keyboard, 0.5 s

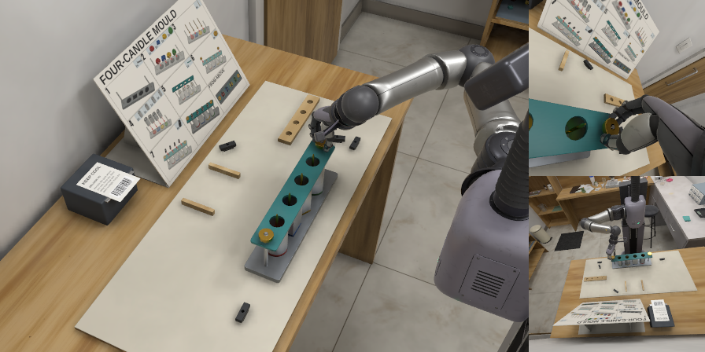R 127 940 1004, -1 100 0, -44 0 90, 23, tips 12 21 105, 20 57 106, 5 57 105, -9 36 47. Base. Camera 1063, 0 72 69, 100 0 0

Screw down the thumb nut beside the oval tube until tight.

> q39 z5 thumb -3 -14 3 index 1 9 2 middle 0 9 2
